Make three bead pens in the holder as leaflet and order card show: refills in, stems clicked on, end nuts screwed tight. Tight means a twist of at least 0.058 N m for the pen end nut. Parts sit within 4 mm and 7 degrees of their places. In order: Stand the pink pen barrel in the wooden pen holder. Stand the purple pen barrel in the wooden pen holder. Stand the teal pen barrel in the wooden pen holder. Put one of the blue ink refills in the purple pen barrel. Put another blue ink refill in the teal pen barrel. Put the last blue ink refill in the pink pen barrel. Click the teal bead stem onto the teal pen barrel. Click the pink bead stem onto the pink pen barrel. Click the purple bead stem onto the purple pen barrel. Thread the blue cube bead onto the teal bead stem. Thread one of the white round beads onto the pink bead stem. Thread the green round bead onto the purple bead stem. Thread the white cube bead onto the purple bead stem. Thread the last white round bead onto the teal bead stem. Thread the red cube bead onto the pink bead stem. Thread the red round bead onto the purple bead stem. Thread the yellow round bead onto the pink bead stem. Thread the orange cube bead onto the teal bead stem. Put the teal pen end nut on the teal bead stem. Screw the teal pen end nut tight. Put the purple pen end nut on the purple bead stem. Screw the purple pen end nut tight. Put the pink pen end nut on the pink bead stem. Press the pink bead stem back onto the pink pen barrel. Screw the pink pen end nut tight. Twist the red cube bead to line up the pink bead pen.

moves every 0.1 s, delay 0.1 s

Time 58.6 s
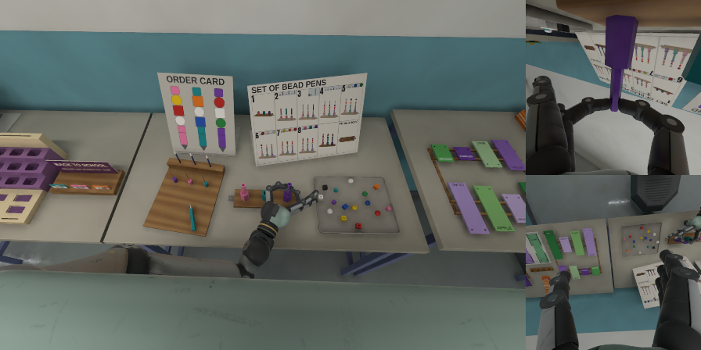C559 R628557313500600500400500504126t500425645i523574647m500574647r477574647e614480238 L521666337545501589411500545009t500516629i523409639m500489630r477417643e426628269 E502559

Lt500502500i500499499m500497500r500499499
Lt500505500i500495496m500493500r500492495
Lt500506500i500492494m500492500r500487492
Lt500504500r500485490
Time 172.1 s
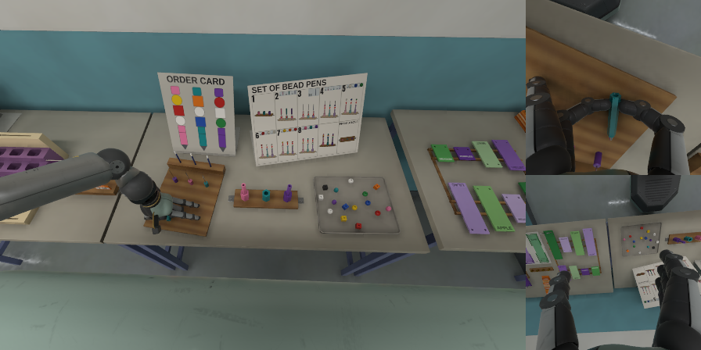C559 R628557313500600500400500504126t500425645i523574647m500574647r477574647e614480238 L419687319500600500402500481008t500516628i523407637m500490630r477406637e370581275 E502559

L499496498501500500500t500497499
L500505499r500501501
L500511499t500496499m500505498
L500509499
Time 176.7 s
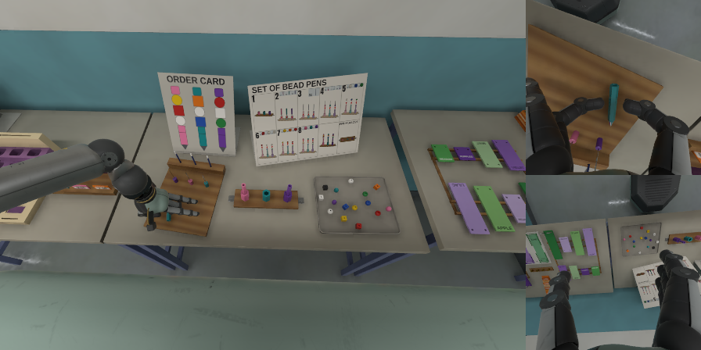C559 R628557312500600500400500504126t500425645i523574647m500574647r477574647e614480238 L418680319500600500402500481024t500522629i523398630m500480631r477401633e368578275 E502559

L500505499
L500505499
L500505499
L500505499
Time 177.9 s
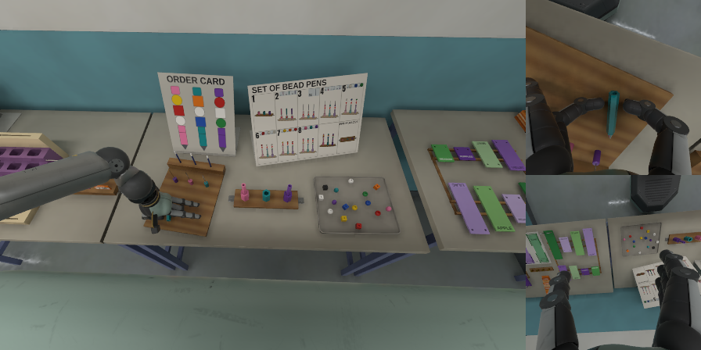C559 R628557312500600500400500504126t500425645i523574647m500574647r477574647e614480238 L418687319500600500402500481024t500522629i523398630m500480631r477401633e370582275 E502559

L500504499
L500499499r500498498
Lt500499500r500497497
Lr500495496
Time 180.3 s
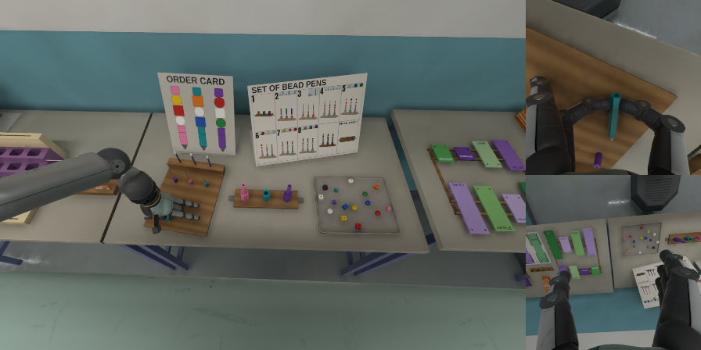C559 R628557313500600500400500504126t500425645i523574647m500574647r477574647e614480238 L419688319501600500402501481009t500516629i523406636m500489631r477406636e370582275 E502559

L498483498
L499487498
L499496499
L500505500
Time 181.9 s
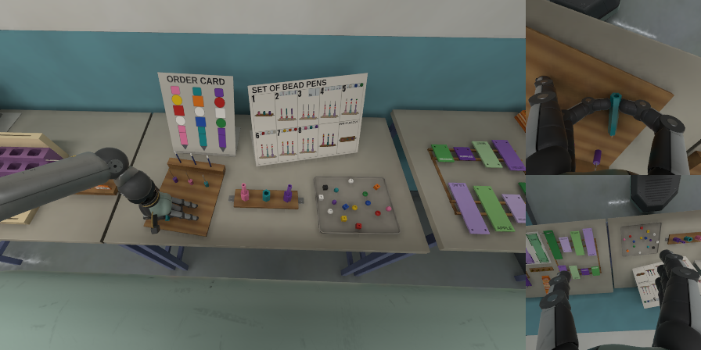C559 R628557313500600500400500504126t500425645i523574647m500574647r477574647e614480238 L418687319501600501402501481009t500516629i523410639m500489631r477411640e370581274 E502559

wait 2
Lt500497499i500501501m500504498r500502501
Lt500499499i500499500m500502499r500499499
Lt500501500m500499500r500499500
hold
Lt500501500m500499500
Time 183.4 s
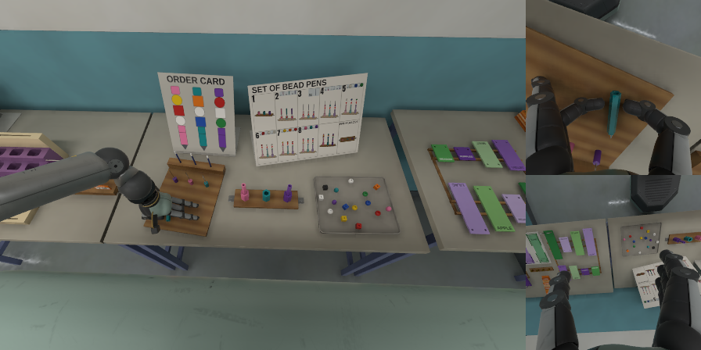C559 R628557312500600500400500504126t500425645i523574647m500574647r477574647e614480238 L418687319500600501402500481024t500522628i523405636m500480630r477405635e370582275 E502559

L500493499i500496496r500495495
L500486499i500496497r500497498
L499480499504500499500r500496496
L499479499510500498500
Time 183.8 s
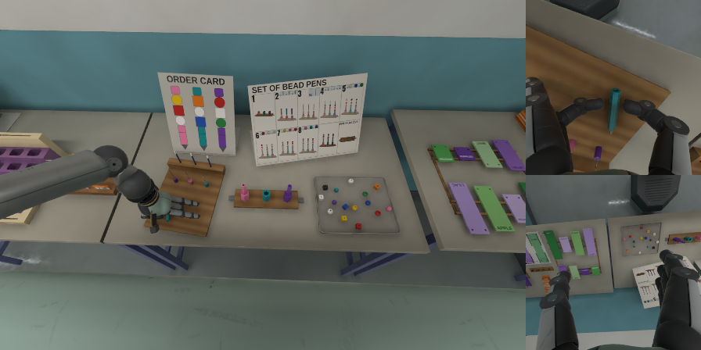C559 R628557312500600500400500504126t500425645i523574647m500574647r477574647e614480238 L418685319500600501402500481024t500522629i523401632m500480630r477401633e369580274 E502559

L500485498517500498500
L501492498522500499500
L500496498522500501500
L500497499520500503500
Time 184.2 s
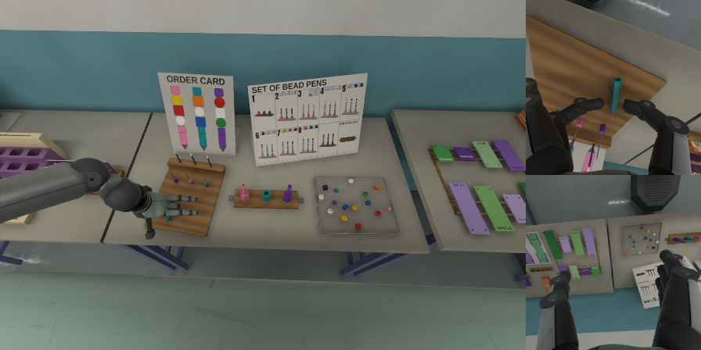C559 R628557312500600500400500504126t500425645i523574647m500574647r477574647e614480238 L418678319502597523402506482024t500522629i523398629m500480630r477398629e362574264 E502559

L500502500514500503500
L499508500509500502500
L499507499
hold
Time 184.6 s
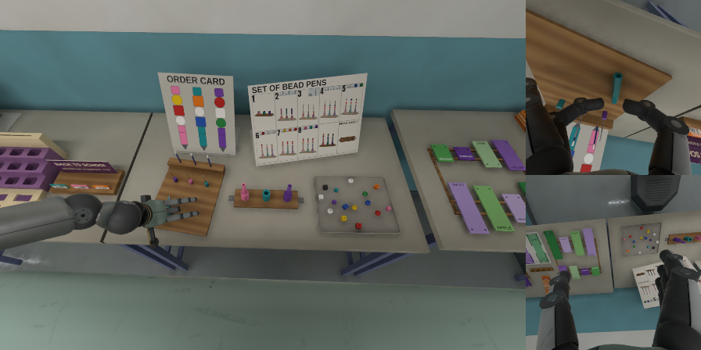C559 R628557313500600500400500504126t500425645i523574647m500574647r477574647e614480238 L418678320498590543402506484024t500522629i523397629m500480630r477398629e360572257 E502559

L500500499
hold
hold
hold
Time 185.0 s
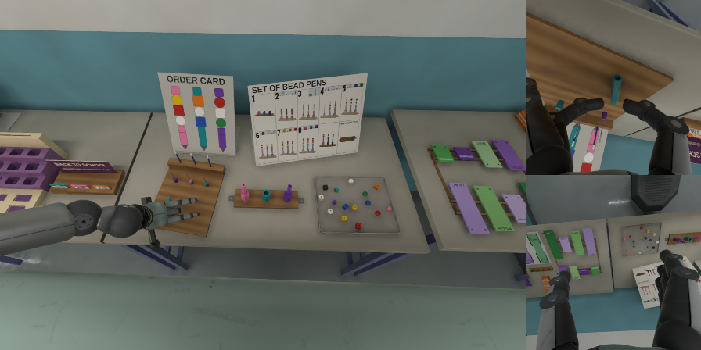C559 R628557313500600500400500504126t500425645i523574647m500574647r477574647e614480238 L418679320498590544401506484024t500522629i523397629m500480630r477398629e360573256 E502559

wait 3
L500500499
L500503499500501500500
L500505499
L499505498
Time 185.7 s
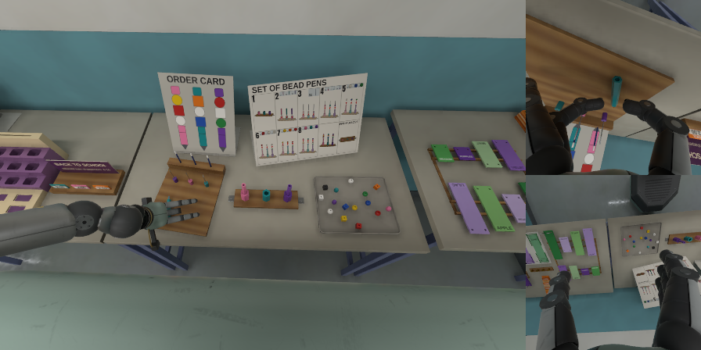C559 R628557313500600500400500504126t500425645i523574647m500574647r477574647e614480238 L418680320498590544401506485024t500522629i523397629m500480630r477398629e360573257 E502559

L499505498501501500500
L500505499
L500505499
L500505499
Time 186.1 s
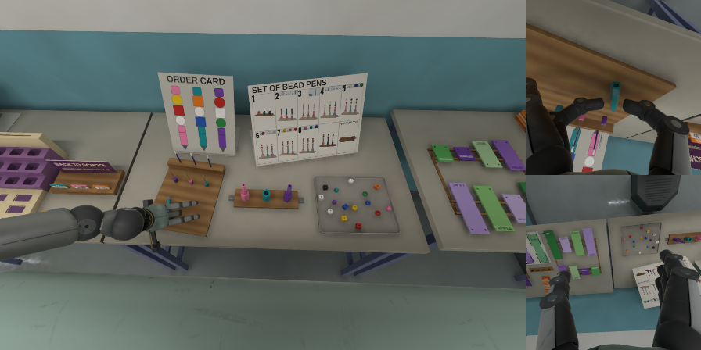C559 R628557313500600500400500504126t500425645i523574647m500574647r477574647e614480238 L418683320499590544401506485024t500522629i523397629m500480630r477398629e360574256 E502559

L500505499
L500504499
L500505499
L500505499
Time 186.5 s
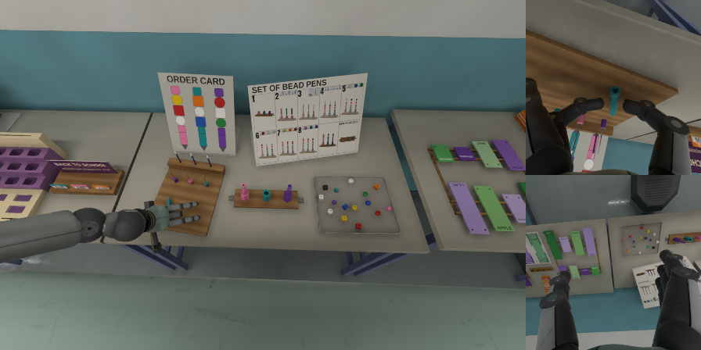C559 R628557313500600500400500504126t500425645i523574647m500574647r477574647e614480238 L418685319499590544401506485024t500522629i523397629m500480630r477398629e361575256 E502559

L500505499
L500505499
L500505499
L500504499
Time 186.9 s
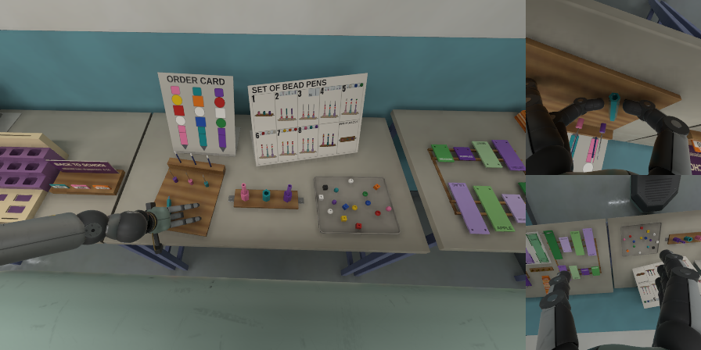C559 R628557313500600500400500504126t500425645i523574647m500574647r477574647e614480238 L418687319499590544401506485024t500522629i523397629m500480630r477398629e362577257 E502559

L500499499
Lt500501502
L500499500
hold
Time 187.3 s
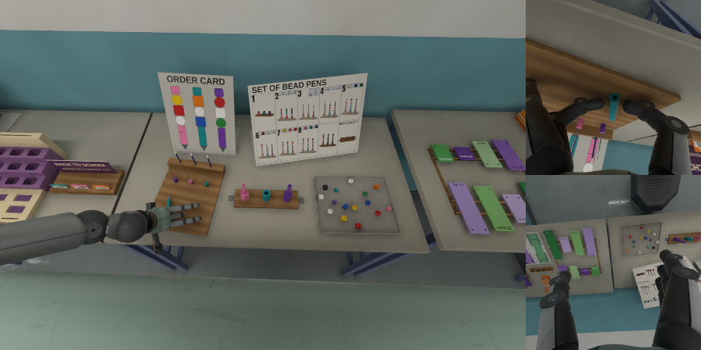C559 R628557313500600500400500504126t500425645i523574647m500574647r477574647e614480238 L418687319499590544401506485024t500522628i523397629m500480630r477398629e362577257 E502559

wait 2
Lt500497500m500503500
Lt500495500m500505500
hold
Lt500496500m500505500
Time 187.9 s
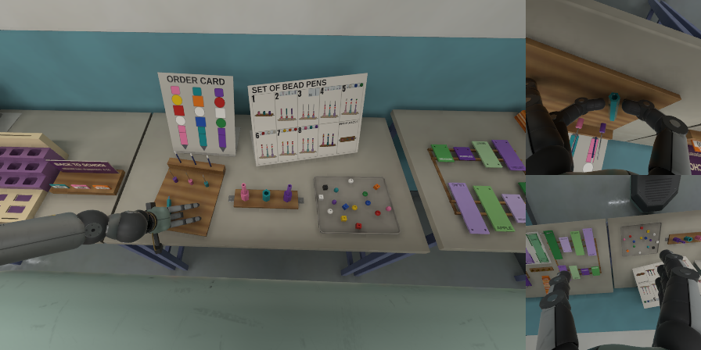C559 R628557313500600500400500504126t500425645i523574647m500574647r477574647e614480238 L418687320499590544401506485020t500520629i523397629m500482630r477398629e362577257 E502559

Lt500497500m500505500
Lt500497500m500505500
Lt500497500m500505500
Lt500501500m500501500
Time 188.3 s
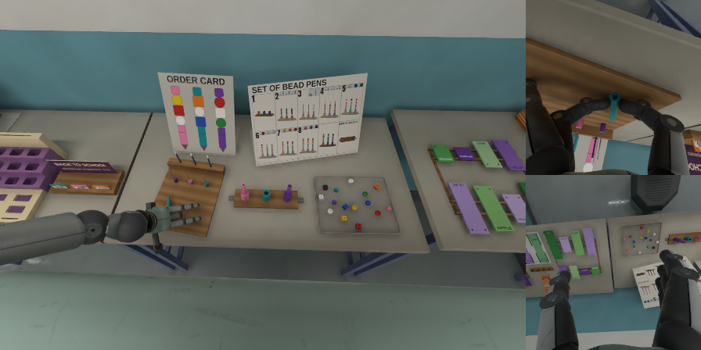C559 R628557313500600500400500504126t500425645i523574647m500574647r477574647e614480238 L418687320499590544401506485010t500516629i523397629m500488631r477398629e362577257 E502559

Lt500499499i500502502m500503498r500502502
Lt500498498i500506505m500504497r500505504
Lr500506505
L500501499t500497499i500506505m500505498r500506505
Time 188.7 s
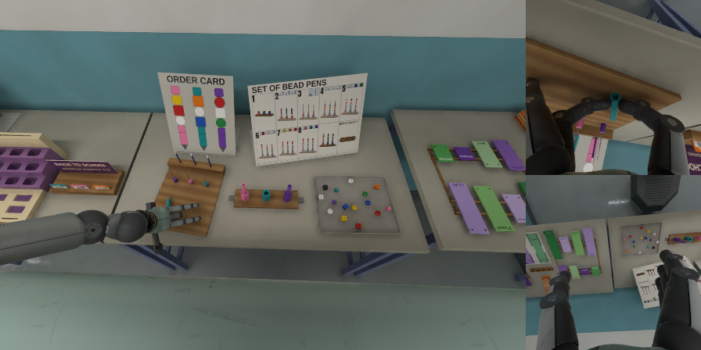C559 R628557313500600500400500504126t500425645i523574647m500574647r477574647e614480238 L418687320499590544401506485009t500516629i523400632m500489630r477401632e362577257 E502559

Lt500497499i500506505r500506505
L499500499r500507505
Li500506505r500507504
L499501500i500507505r500507504
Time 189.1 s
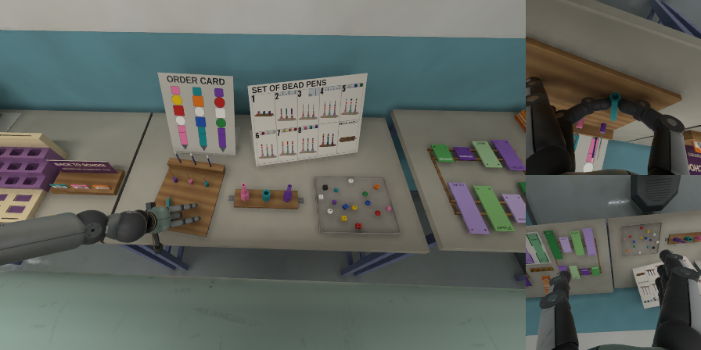C559 R628557313500600500400500504126t500425645i523574647m500574647r477574647e614480238 L418687320499590544401506485009t500516629i523402633m500489630r477408637e361577257 E502559

Lr500507504
hold
Lr500504503
hold
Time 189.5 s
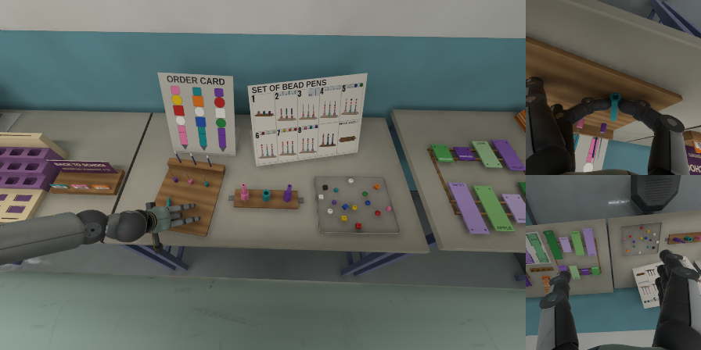C559 R628557313500600500400500504126t500425645i523574647m500574647r477574647e614480238 L418687320500590544401507486009t500516629i523403634m500489631r477416642e361577257 E502559

hold
L499489499
L501477499499498499500
L512470502498493490500i500507504r500499499
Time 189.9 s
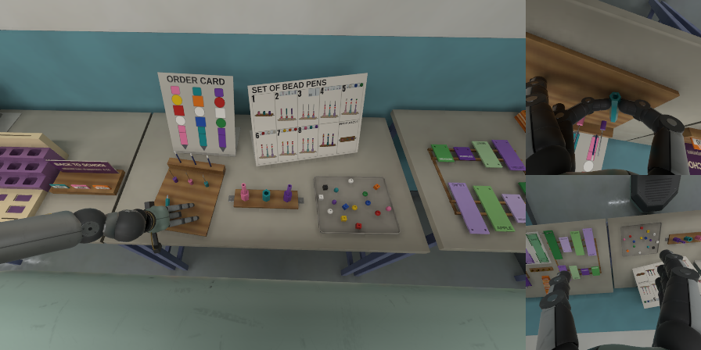C559 R628557313500600500400500504126t500425645i523574647m500574647r477574647e614480238 L418684319499590544401507485009t500516629i523407637m500489631r477417643e361576256 E502559

L524468505495488481500i500505503m500504498r500498498
L535465508493485476500i500504502r500496497
L541465510491484475500i500501501r500496498
L544466512489485475500i500501501m500505498
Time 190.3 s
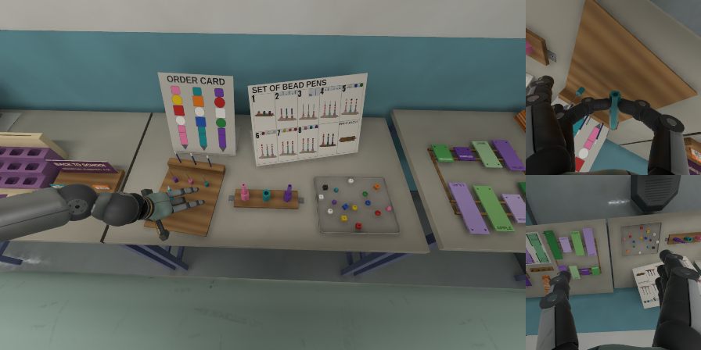C559 R628557313500600500400500504126t500425645i523574647m500574647r477574647e614480238 L428672322515590540409528469009t500516629i523412640m500489631r477416642e360570257 E502559

L546466514488485475500t500497499i500502501r500501500
L546468514488486476500i500503502m500505497r500503502
L547470514487486477500i500503501m500505498
L547472514486486478500i500502501m500505497e511511522
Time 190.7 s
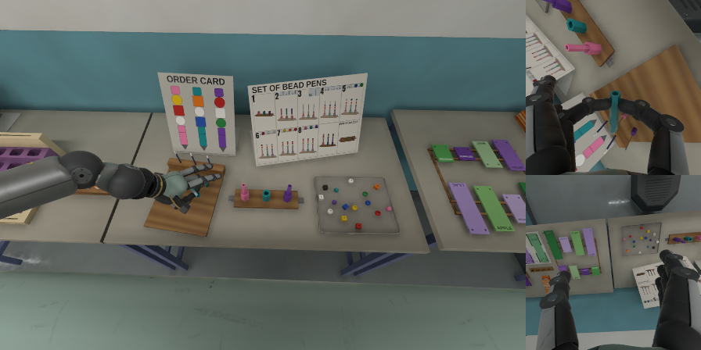C559 R628557313500600500400500504126t500425645i523574647m500574647r477574647e614480238 L448658328539586532435551444008t500515629i523414641m500490631r477415641e362573263 E502559

L549472514485486477500
L550476514483487477500
L551480513482488477500t500496498i500501501
L550486511481488478500
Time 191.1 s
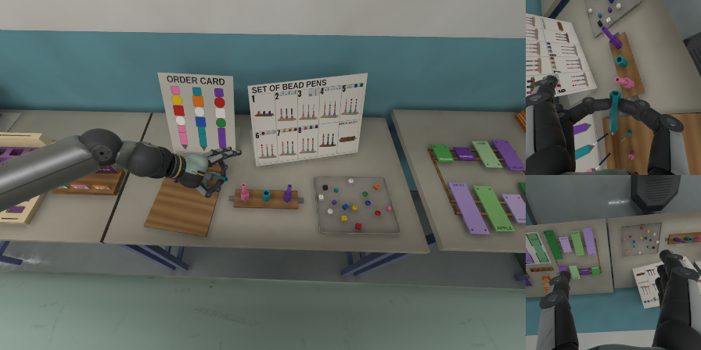C559 R628557313500600500400500504126t500425645i523574647m500574647r477574647e614480238 L473645335564574523471550418008t500515629i523416642m500490630r477416642e368579273 E502559

L550493508479489479500
L546503505479491480500
L540512501479493482500
L529519498482495486500
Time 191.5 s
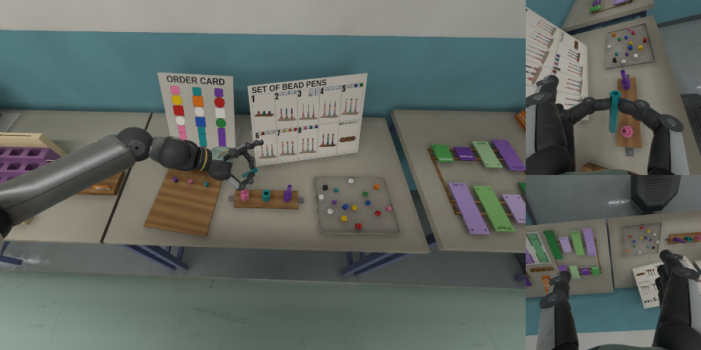C559 R628557312500600500400500504126t500425645i523574647m500574647r477574647e614480237 L494645339581557514498526404008t500515629i523417643m500490631r477416642e378591280 E502559

L520523497485496489500e519520503
L510523497489497492500t500497499
L503519498493499495500t500498499i500498498m500503498r500499499
L500510499i500496497r500497498
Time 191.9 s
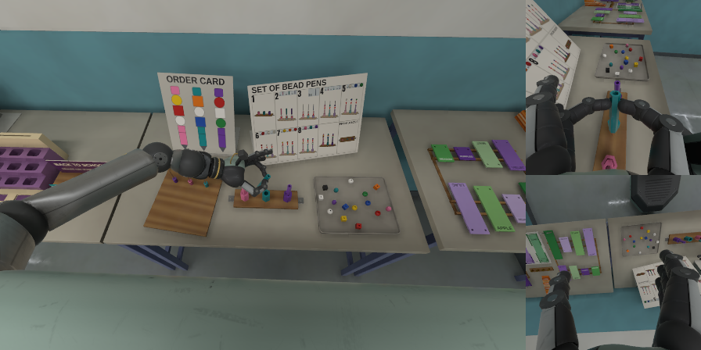C559 R628557312500600500400500504126t500425645i523574647m500574647r477574647e614480237 L502653338588547508505506400007t500515629i523417643m500490631r477416642e386600281 E502559

L499503499i500494497r500496497
Li500495497r500496497
hold
hold
Li500498499r500498499
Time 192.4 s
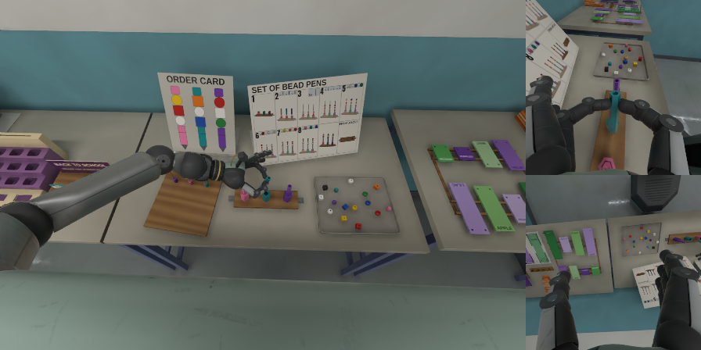C559 R628557312500600500400500504126t500425645i523574647m500574647r477574647e614480237 L503656338589545507506503400008t500515629i523411639m500490630r477412639e388602281 E502559

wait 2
L498496499500501494500
L497493499499502489500
L496493499499504485500
L497494500501504482500
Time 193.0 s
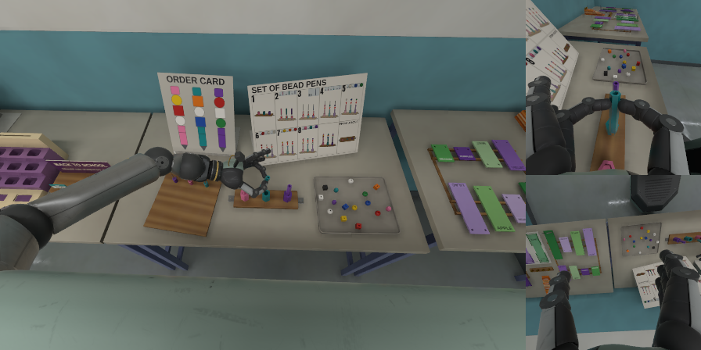C559 R628557312500600500400500504126t500425645i523574647m500574647r477574647e614480237 L502655338591540506505503400008t500515629i523409638m500490630r477409638e388602280 E502559

L498496500501503483500
L498499499501503485500
L499503500501502489500
L500507499501501493500
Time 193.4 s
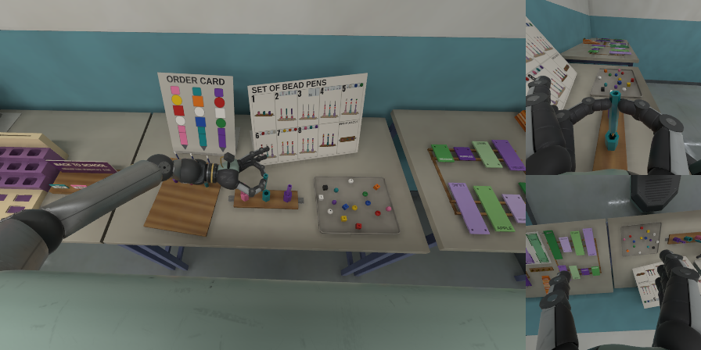C559 R628557312500600500400500504126t500425645i523574647m500574647r477574647e614480237 L502652338599515500500503400008t500515629i523409638m500490630r477409638e391606279 E502559

hold
L499501498500500499500
hold
hold
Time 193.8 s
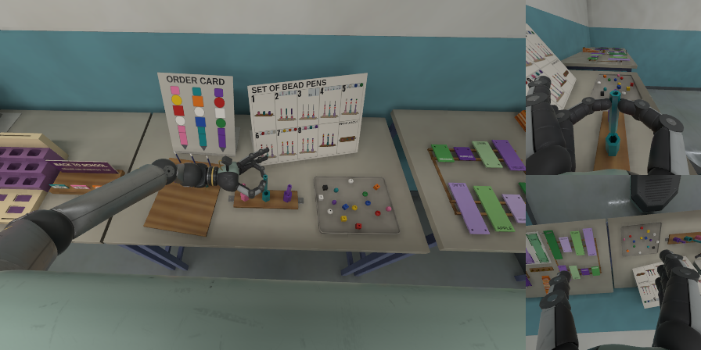C559 R628557312500600500400500504126t500425645i523574647m500574647r477574647e614480237 L502654338600508499499504400008t500515629i523409638m500490630r477409638e394608280 E502559

hold
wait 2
L498501499500498500500
L497502500500496499500
L497502499500496499500
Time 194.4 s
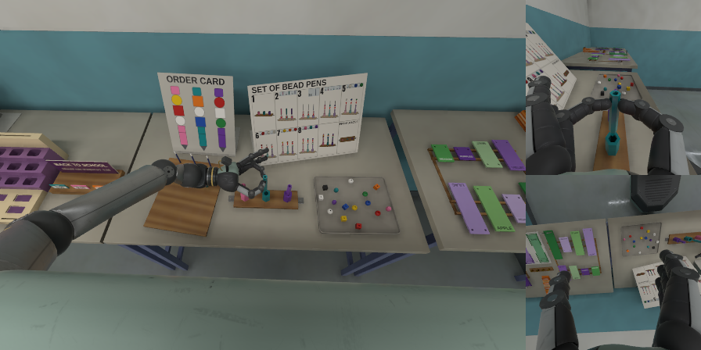C559 R628557312500600500400500504126t500425645i523574647m500574647r477574647e614480237 L502654338600508500499504400008t500515629i523409638m500490630r477409638e393608279 E502559

L498501499500497499500
L499502499500498500500
L501503499
L502506499
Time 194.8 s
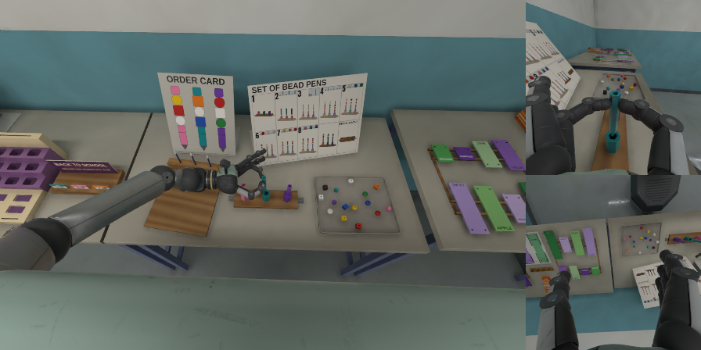C559 R628557312500600500400500504126t500425645i523574647m500574647r477574647e614480238 L501656338600507505505503400008t500515629i523409638m500490630r477409638e393610276 E502559

L501508499
L500510499
L499511499
L499511499
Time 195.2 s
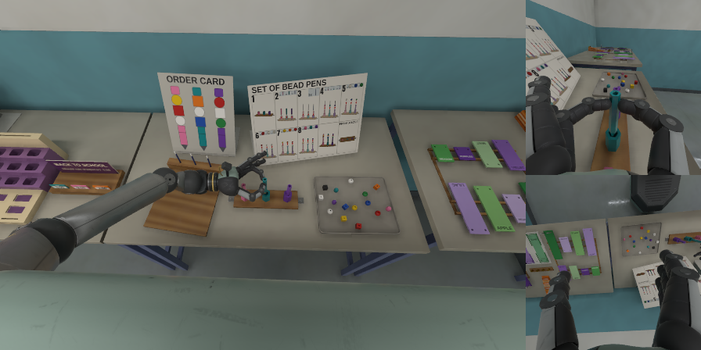C559 R628557312500600500400500504126t500425645i523574647m500574647r477574647e614480237 L501659338600507505505504400008t500515629i523409638m500490630r477409638e395611277 E502559

L499510500
L500509499
L500508499
L499506499
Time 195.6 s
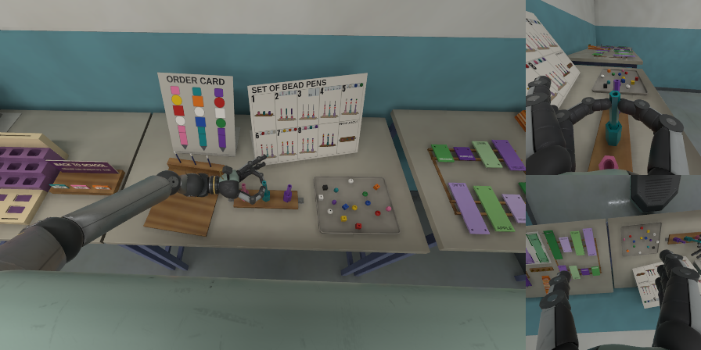C559 R628557312500600500400500504126t500425645i523574647m500574647r477574647e614480237 L501664338600507505505503400008t500515629i523409638m500490630r477409638e397612278 E502559

L499505500
hold
hold
hold
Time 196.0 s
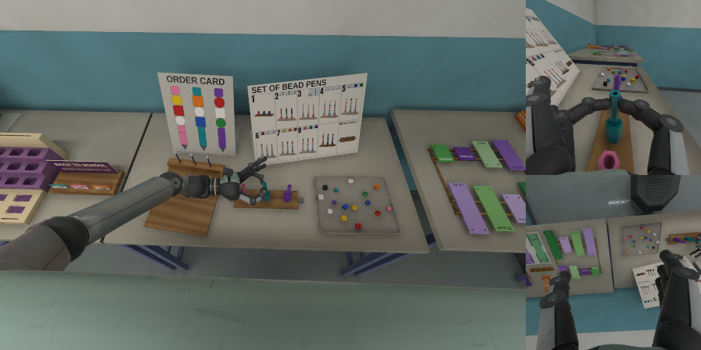C559 R628557312500600500400500504126t500425645i523574647m500574647r477574647e614480237 L501667338600507505505503400008t500515629i523409638m500489631r477409638e399612279 E502559

Lt500499499m500502499
Lt500500501m500501500
Lt500501500m500499500
Lt500501500
Lt500502500m500498500
Lt500502500i500499499m500497500r500499499
Lt500505500i500494496m500493500r500494496
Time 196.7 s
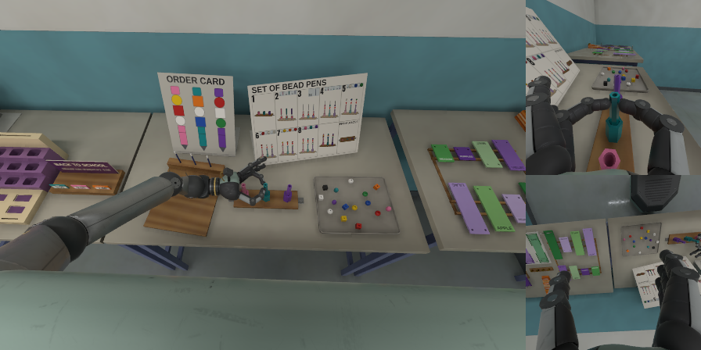C559 R628557312500600500400500504126t500425645i523574647m500574647r477574647e614480237 L501667338600508505505503400010t500516629i523409638m500488631r477409638e398612278 E502559

Lt500506500i500492494m500493500r500491494
Lt500504500i500492494r500492494
Li500494495r500495495
Lr500497498
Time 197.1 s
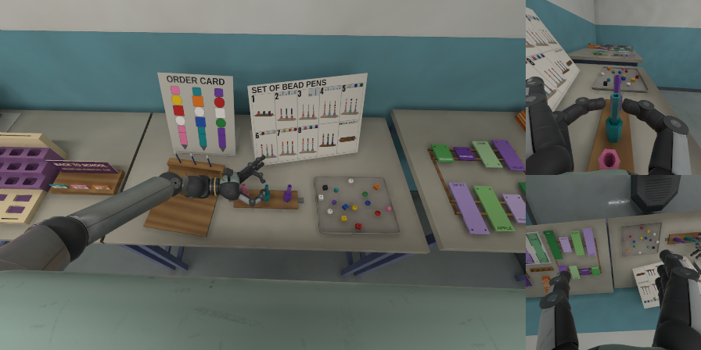C559 R628557312500600500400500504126t500425645i523574647m500574647r477574647e614480237 L501667338600507505505503400022t500521629i523402633m500481631r477400632e398612278 E502559

Li500498498
L499496499
L499491498i500498498r500498498
L499484498
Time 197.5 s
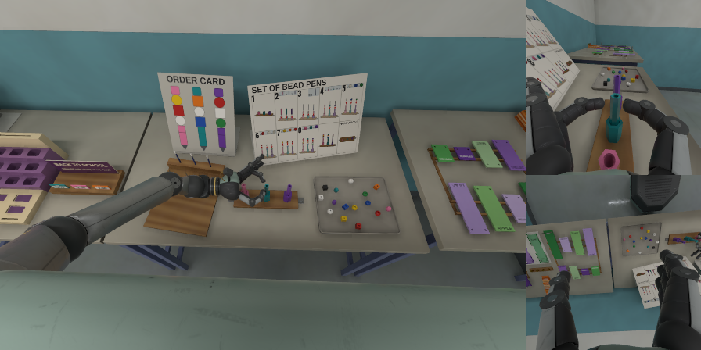C559 R628557312500600500400500504126t500425645i523574647m500574647r477574647e614480237 L501666338600507505505503400024t500522629i523399631m500481631r477399630e398612278 E502559

L500476499i500497497
L500472499e487492498
L499472498e487491498
L499475498
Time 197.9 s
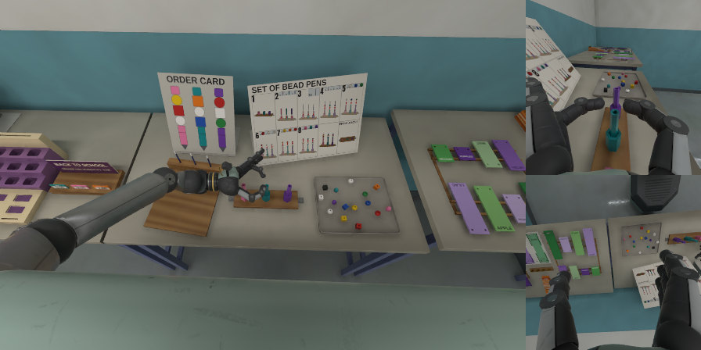C559 R628557312500600500400500504126t500425645i523574647m500574647r477574647e614480237 L501657338600508505505503400024t500522629i523399631m500481631r477398629e394610277 E502559

L499480499
L499487499
hold
L500498499
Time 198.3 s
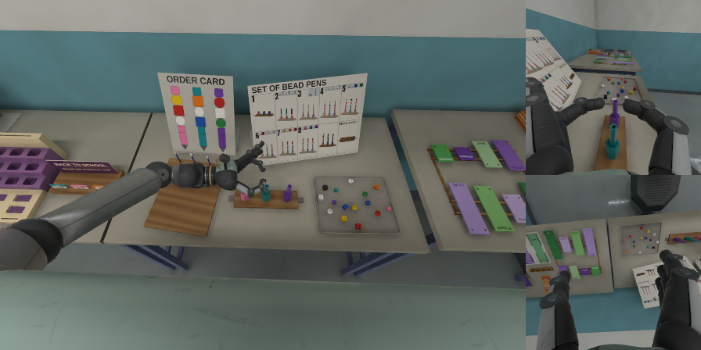C559 R628557312500600500400500504126t500425645i523574647m500574647r477574647e614481238 L501649338600508506505504400024t500522629i523399631m500481631r477398629e390608275 E502559

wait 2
Lt500502502m500497502
Lt500512511m500486511
Lt500530517m500467517
Lt500542514m500459513
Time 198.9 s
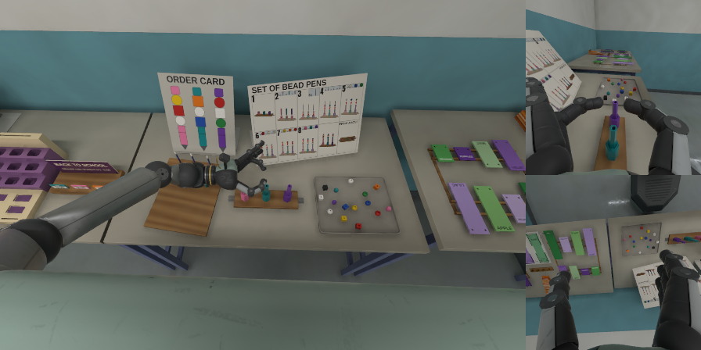C559 R628557312500600500400500504126t500425645i523574647m500574647r477574647e614481237 L501648338600508505505504400031t500525633i523399631m500476635r477398629e390608275 E502559

Lt500541505m500465504
Lm500476498
Lt500514497m500488498
hold
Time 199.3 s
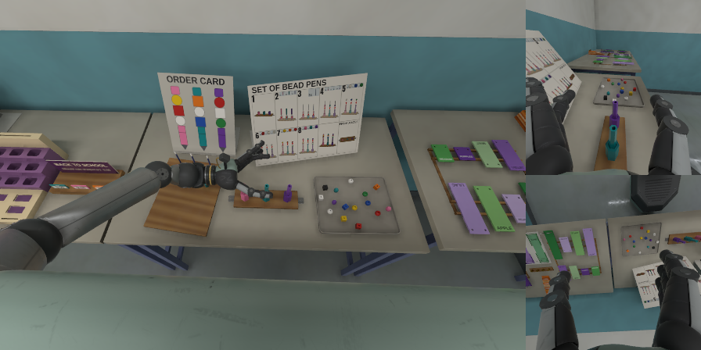C559 R628557312500600500400500504126t500425645i523574647m500574647r477574647e614481237 L501648338600508505505504400121t500570646i523399631m500432648r477398629e390608275 E502559

hold
L495493502502502502500t500497500i500498498m500504500
L488488507503505505500t500494500m500508500
L475493517505510512500t500491500m500510500
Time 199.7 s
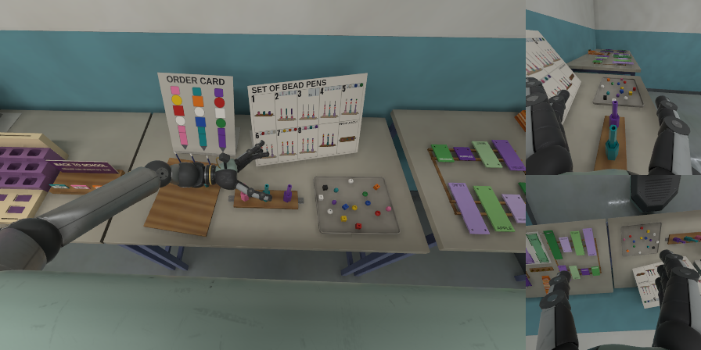C559 R628557312500600500400500504126t500425645i523574647m500574647r477574647e614481238 L501647338600509504504505400126t500574645i523400631m500428647r477398629e389607276 E502559

L464502526507516518500t500490500m500510500
L459506531508519521500t500491500m500510500
L458506532509519522500t500492500m500511500
L459506531512518523500t500494500m500511500
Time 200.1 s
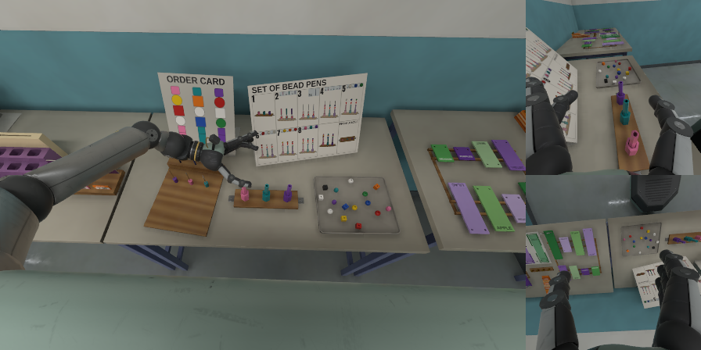C559 R628557313500600500400500504126t500425645i523574647m500574647r477574647e614480238 L487648348594531486481512403104t500562645i523400632m500441647r477398629e390591294 E502559

L459505529514518524500t500494500m500511500
L459505526515516525500t500493499m500511500
L460504523516513526500t500492499m500511500
L460505519516510526500t500492499m500512500
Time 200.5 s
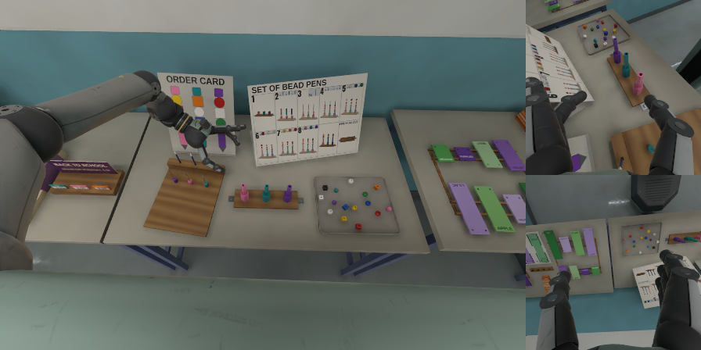C559 R628557312500600500400500504126t500425645i523574647m500574647r477574647e614480237 L469652360572563473452518414083t500555646i523400632m500454647r477398629e402570312 E502559

L463505515515508525500t500492500m500512500
L469505510511507523500t500491500m500512500
L476505507508506520500t500491500m500512500
L487508503505505514500t500491500m500512500
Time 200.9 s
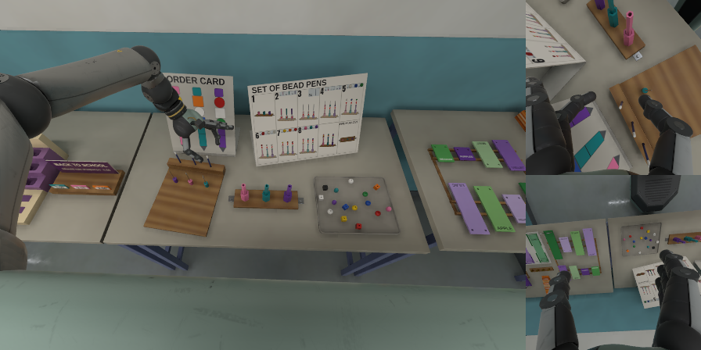C559 R628557312500600500400500504126t500425645i523574647m500574647r477574647e614481237 L453655367541589480435514425060t500546645i523400632m500468647r477398629e403560315 E502559

L495510500503504508500t500490500m500511500
L498507499501502504500t500489500m500505500
Lt500488500m500504500
Lt500488500
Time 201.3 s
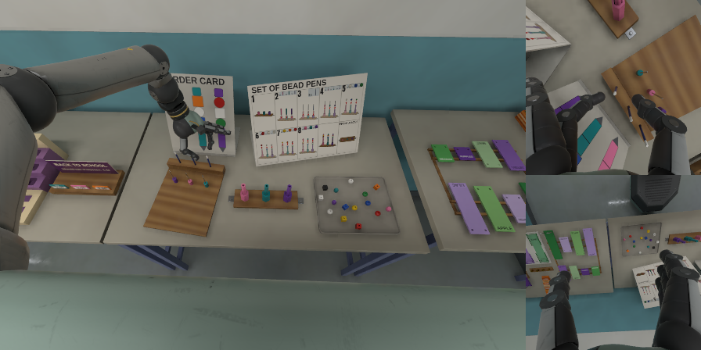C559 R628557312500600500400500504126t500425645i523574647m500574647r477574647e614480237 L448658368527595483429507430037t500536645i523400632m500481647r477398629e406559317 E502559

Lt500488500
Lt500497499m500505498
Lt500490497i500499499m500518493r500503503
Lt500498500i500497497m500499500r500499500
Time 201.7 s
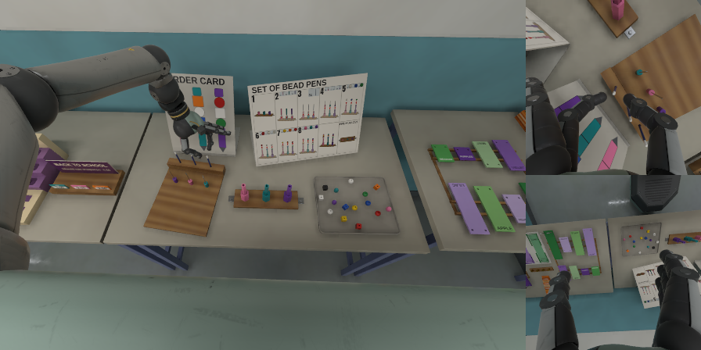C559 R628557312500600500400500504126t500425645i523574647m500574647r477574647e614481237 L449659368527595483429507430023t500524645i523400632m500483647r477398629e406559317 E502559

Lt500497501
Lt500498500i500497497m500499501r500500499
Lt500490497i500500499m500515494r500503502
Lt500499500i500496497m500497501r500498498
